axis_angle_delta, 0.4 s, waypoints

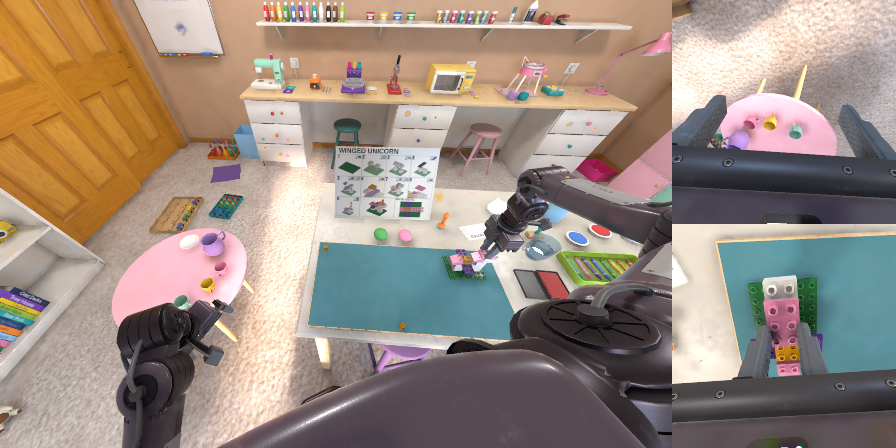R 334 -657 117, 0 0 -100, -92 40 0, 25. L 395 185 157, 27 -3 -96, -56 81 -18, 110. Base. Head -22 48. Camera 126 -33 731, 62 -25 -75, -38 -93 0

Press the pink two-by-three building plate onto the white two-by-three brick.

right position: 0.0 0.0 -0.3; gripper: 0.0
left position: 0.0 0.0 0.0; rotation: 0.18 0.03 -0.98 0.5
base: 0.0 0.0 0.0
head: -0.1 0.1
